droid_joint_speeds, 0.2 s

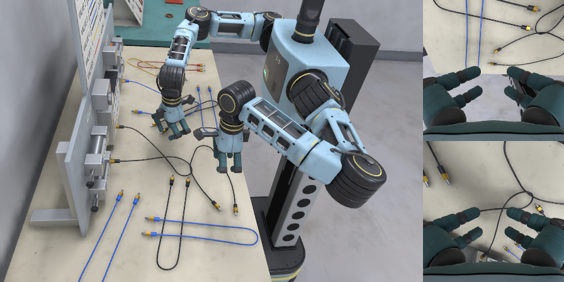R joints 94 3 -101 81 96 -80 -48, 444 61 96, -1 0 -100, -57 82 0, 36, tips 19 -26 111, 19 26 110, -19 26 110, -19 -26 110. L joints 127 91 -113 139 -80 100 -41, 313 305 192, 0 0 -100, 0 -100 0, 36, tips 19 26 111, 19 -26 110, -19 -26 110, -19 26 110. Torso joints 686. Base. Camera 503 946 842, -17 -74 -65, -99 13 11

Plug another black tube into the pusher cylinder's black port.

[0.00, 0.00, 0.00, 0.00, 0.00, 0.00, 0.00, 0.68, 0.000, 0.000, 0.000, 0.000, 0.000, 0.000, 0.000, 0.000, 0.000, 0.000, 0.000, 0.000, 0.00, 0.01, 0.00, 0.00, 0.00, 0.00, 0.00, 0.68, 0.000, 0.000, 0.000, 0.000, 0.000, 0.000, 0.000, 0.000, 0.000, 0.000, 0.000, 0.000, 0.000, 0.025, -0.300, -0.01]
